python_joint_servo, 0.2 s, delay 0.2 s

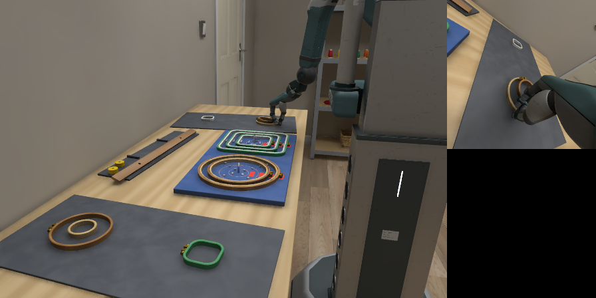R joints -59 39 132 -28 0, 276 389 20, 0 0 -100, 52 86 0, 2, tips 14 36 125, 21 53 125, 4 54 125. Torso joints 649. Base. Camera -1135 293 400, 92 22 -34, 23 -97 0
arm.servo_j([-1.029, 0.677, 2.311, -0.489, 0.002])
arm.gripper.move(0.002)
arm.move_thumb(0.014, 0.036, 0.125)
arm.move_index(0.021, 0.053, 0.125)
arm.move_middle(0.004, 0.054, 0.125)
torso.move(0.649)
base.move(0.000, 0.000, 0.000)

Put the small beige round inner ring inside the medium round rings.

arm.servo_j([-1.030, 0.666, 2.312, -0.484, 0.002])
arm.gripper.move(0.000)
arm.move_thumb(0.017, 0.055, 0.118)
arm.move_index(0.020, 0.046, 0.122)
arm.move_middle(0.004, 0.049, 0.123)
